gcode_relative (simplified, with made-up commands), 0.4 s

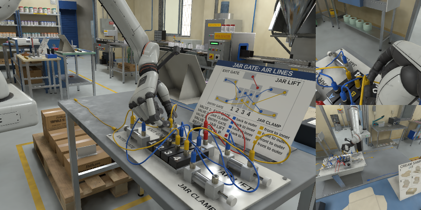R 493 -339 106, 21 -53 -82, -94 -35 -1, 0, tips 24 52 154, 26 80 157, 9 63 89, -14 61 79, -31 59 72. Base. Camera -2 -849 390, 63 72 -29, 76 -65 2

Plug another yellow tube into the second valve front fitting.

G91 G1 X0.6 Y-0.1 Z0.1 A0.0 B0.0 C0.0 S0.2
M100 (thumb) -2.8 -11.0 8.0
M100 (index) -2.9 10.2 8.2
M100 (middle) 0.0 1.4 -3.2
M100 (ring) -0.5 1.2 -1.1
M100 (little) -0.8 0.5 -0.9
